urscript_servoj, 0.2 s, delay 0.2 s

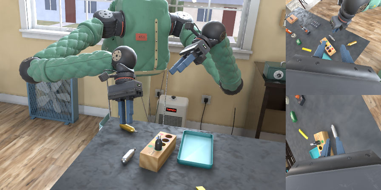R joints 63 49 -53 99 -132 85 94, 918 -365 112, 54 -10 -84, -70 -60 -38, 17. L joints 61 10 -40 93 67 -75 139, 865 -172 257, 26 -79 -56, -92 -2 -40, 47. Torso joints 561. Camera 1715 -620 516, -87 34 -35, 34 94 5
servoj([1.0933, 0.8625, -0.9314, 1.7309, -2.2993, 1.4892, 1.6332]) # right
rq_move(215) # right
servoj([1.0730, 0.1699, -0.6991, 1.6169, 1.1780, -1.3071, 2.4223]) # left
rq_move(145) # left
set_torso([0.561])

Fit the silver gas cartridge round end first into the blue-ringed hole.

servoj([1.1047, 0.8551, -0.9659, 1.7332, -2.3583, 1.5011, 1.6090]) # right
rq_move(201) # right
